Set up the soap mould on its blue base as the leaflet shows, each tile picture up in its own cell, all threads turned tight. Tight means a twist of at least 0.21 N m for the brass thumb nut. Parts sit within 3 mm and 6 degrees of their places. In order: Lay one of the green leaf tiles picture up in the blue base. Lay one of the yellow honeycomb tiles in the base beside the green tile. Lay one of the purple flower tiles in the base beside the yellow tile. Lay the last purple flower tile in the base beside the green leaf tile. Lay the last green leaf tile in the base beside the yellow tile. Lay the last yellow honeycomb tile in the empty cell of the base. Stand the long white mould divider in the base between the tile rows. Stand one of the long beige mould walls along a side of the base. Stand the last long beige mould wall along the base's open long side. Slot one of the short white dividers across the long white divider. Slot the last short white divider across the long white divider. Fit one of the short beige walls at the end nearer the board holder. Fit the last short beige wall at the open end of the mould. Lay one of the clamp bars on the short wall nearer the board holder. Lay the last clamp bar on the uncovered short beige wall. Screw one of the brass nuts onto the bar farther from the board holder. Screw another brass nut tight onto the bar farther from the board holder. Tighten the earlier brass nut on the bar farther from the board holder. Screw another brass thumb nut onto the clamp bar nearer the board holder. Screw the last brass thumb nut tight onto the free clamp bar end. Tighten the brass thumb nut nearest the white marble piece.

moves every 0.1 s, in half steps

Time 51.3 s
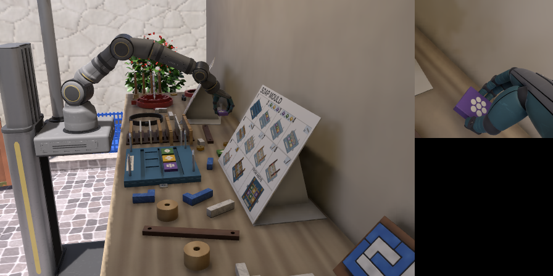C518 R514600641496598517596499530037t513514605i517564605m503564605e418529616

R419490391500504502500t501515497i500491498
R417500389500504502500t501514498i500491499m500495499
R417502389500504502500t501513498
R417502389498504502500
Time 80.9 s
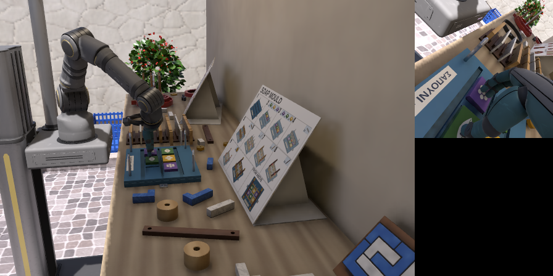C518 R451611547501600495484505599057t513504604i518574605m503574605e398523555

hold
hold
Ri500500501
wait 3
R502504500
R504502499
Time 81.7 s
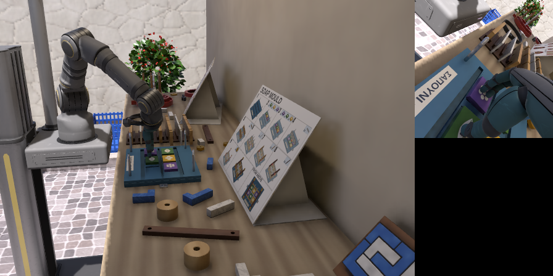C518 R451611547501600495484505599057t513505604i518573606m503574605e398524555

R506502501
R508502500
R508502500
R508502500
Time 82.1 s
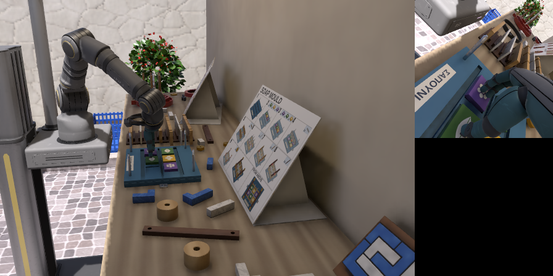C518 R452611547501600495484505599057t513505604i518574606m503574605e399524555

hold
Ri500500499
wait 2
Ri500499500
hold
R497496503498500500500
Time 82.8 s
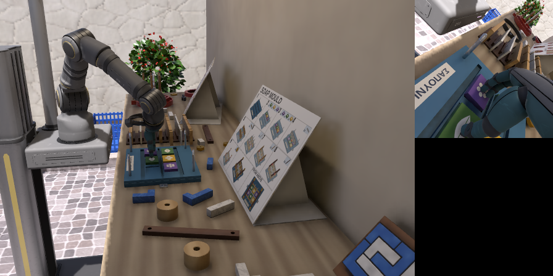C518 R452611547501600495484505599057t513505604i518574605m503574605e399524555

R489490506498500502500
R475488516497500507500
R460490525498500511500
R451496531497500513500
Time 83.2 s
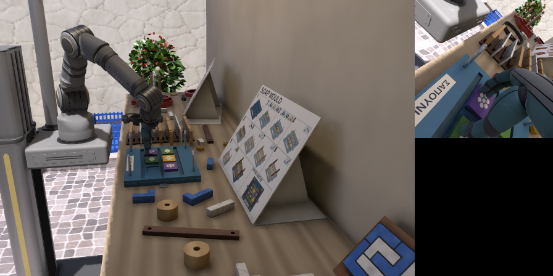C518 R447610550497600494484506599056t513505604i518573605m503574605e397522557

R450500531497500513500
R458508525498500511500
R477514515
R491520506501500504500
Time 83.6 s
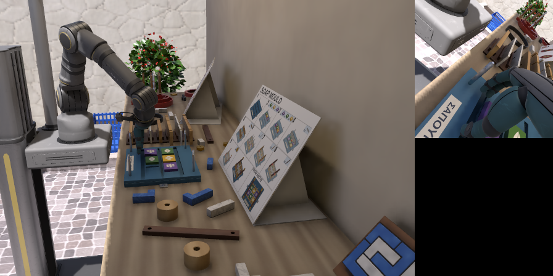C518 R440611553491599492484506598056t513505604i518573605m503574605e395519561

R500520502
R502516500
hold
hold
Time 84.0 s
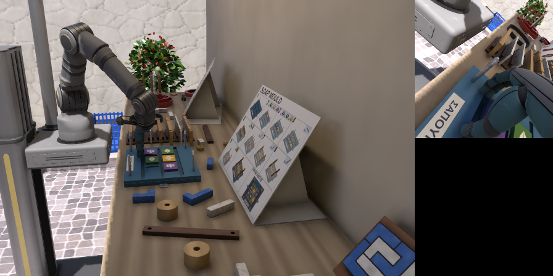C518 R440614553491599492484506598056t513505604i518573605m503574605e396520560

hold
R504500499
R506500499
R508500498
R508500498
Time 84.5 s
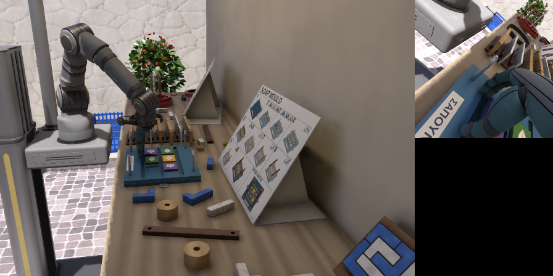C518 R441614553491599492484506598056t513505604i518573605m503574605e396520559

R508500498
R508500498
hold
R504498499
R498496502m499499500
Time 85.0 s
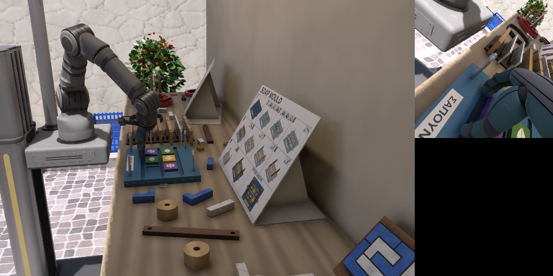C518 R442614553491599493483506598057t513505604i518573605m504575605e397521559

R495490503m499498500
R495482503
R497474503
R498478502m500501500
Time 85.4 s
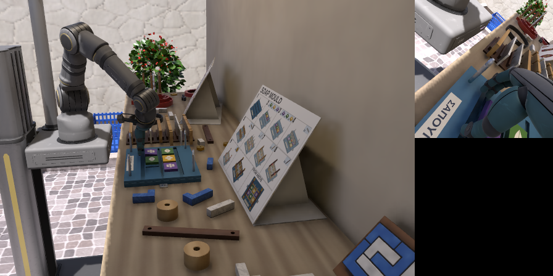C518 R441611553491599492484506598056t513505604i518573605m503573605e395519560

Rm500501500
hold
hold
R502502481502500500500
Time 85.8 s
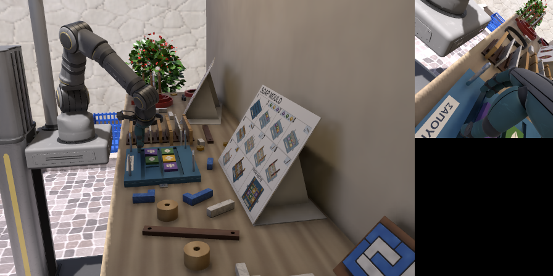C518 R441610554491599492484506598056t513505604i518573605m503574605e395518561

R503504465
R504506450
R504508450
R504514462
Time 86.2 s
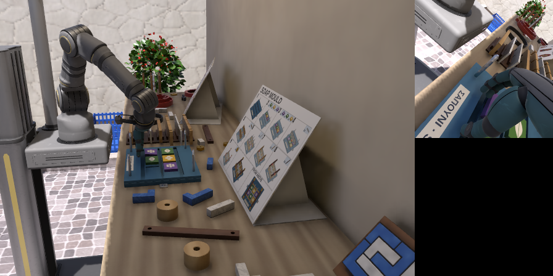C518 R442611546491599494484505599056t513505604i518573605m503574605e396521557

R504520481
R505518495
R506512501
R508504500
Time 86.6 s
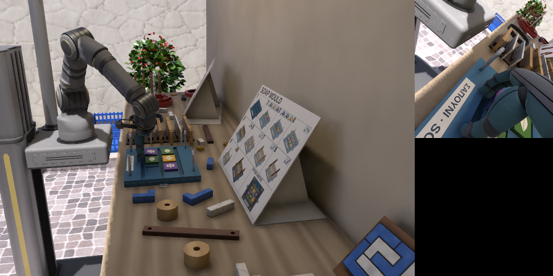C518 R442613544491599493484505599056t513505604i518573605m503574605e397523555

R511502502
R511500502
R509500502
hold
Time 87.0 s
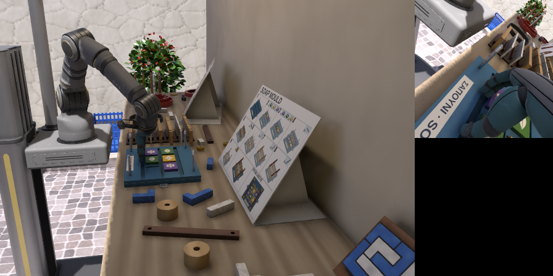C518 R443614544491599493484505598056t513505604i518573605m504574605e398524555

hold
hold
R500496500
R496490499m498499500
R496478501
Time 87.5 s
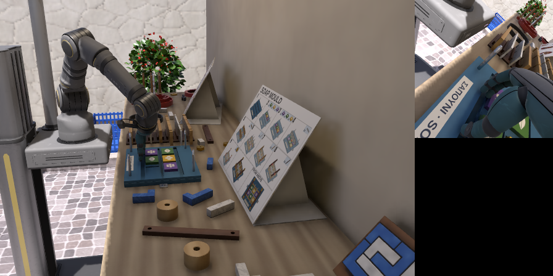C518 R443613544491599493484505598056t513505604i518573605m503574605e398524555

R496470501m500499500
R500474500m501500500
hold
hold
